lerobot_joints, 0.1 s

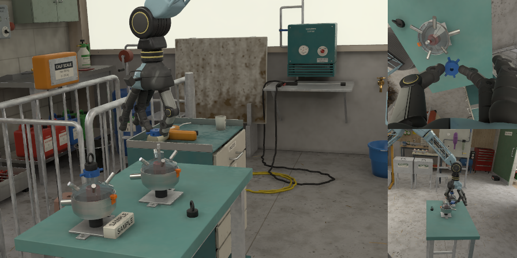R joints 20 42 -12 91 11 47 6, 705 -346 1015, 1 0 -100, 74 -67 1, 30, tips 0 -29 175, 30 98 175, 0 24 177, -30 106 171. Torso joints 588. Camera 648 967 1302, -3 -97 -22, -100 4 -4
{"j1.pos": 19.9, "j2.pos": 42.0, "j3.pos": -12.0, "j4.pos": 91.4, "j5.pos": 10.9, "j6.pos": 47.4, "j7.pos": 5.8, "grip.pos": 20, "thumb_x.pos": 0.0, "thumb_y.pos": -29.5, "thumb_z.pos": 175.4, "index_x.pos": 30.3, "index_y.pos": 98.1, "index_z.pos": 174.8, "middle_x.pos": 0.0, "middle_y.pos": 24.0, "middle_z.pos": 177.5, "ring_x.pos": -30.3, "ring_y.pos": 106.1, "ring_z.pos": 171.4, "t1.pos": 587.8}

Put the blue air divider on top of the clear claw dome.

{"j1.pos": 19.5, "j2.pos": 38.5, "j3.pos": -8.0, "j4.pos": 94.8, "j5.pos": 6.8, "j6.pos": 47.3, "j7.pos": -5.6, "grip.pos": 10, "thumb_x.pos": 0.0, "thumb_y.pos": -21.6, "thumb_z.pos": 173.4, "index_x.pos": 30.3, "index_y.pos": 95.3, "index_z.pos": 176.4, "middle_x.pos": 0.0, "middle_y.pos": 12.1, "middle_z.pos": 173.7, "ring_x.pos": -30.3, "ring_y.pos": 105.7, "ring_z.pos": 171.7, "t1.pos": 587.7}
